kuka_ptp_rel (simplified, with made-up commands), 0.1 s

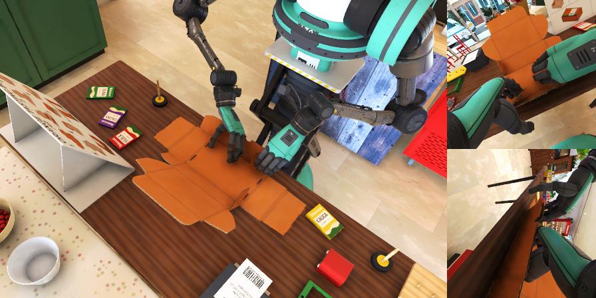R joints 24 50 -61 123 22 -37 -30, 395 -44 906, 66 -1 -75, 1 100 0, 66, tips 15 8 125, 16 88 125, 4 89 125, -13 91 121, -28 93 108. L joints -12 26 -26 137 5 -75 43, 332 77 928, -1 -26 -97, -100 1 0, 71, tips 15 -4 125, 21 -92 125, 4 -89 125, -13 -90 121, -27 -92 108. Torso joints 358. Base. Camera 913 310 1750, -50 -34 -80, -63 78 6

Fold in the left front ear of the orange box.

R: PTP_REL {A1 0.04, A2 -0.02, A3 -0.01, A4 -0.05, A5 0.06, A6 0.02, A7 -0.03}
R: GRIP(70.7)
R: SET_thumb({thumb_x -0.7, thumb_y -2.9, thumb_z -1.0})
R: SET_index({index_x -3.0, index_y 1.4, index_z -0.7})
L: PTP_REL {A1 0.21, A2 -0.33, A3 -0.72, A4 0.37, A5 -0.87, A6 -1.21, A7 0.01}
L: GRIP(70.4)
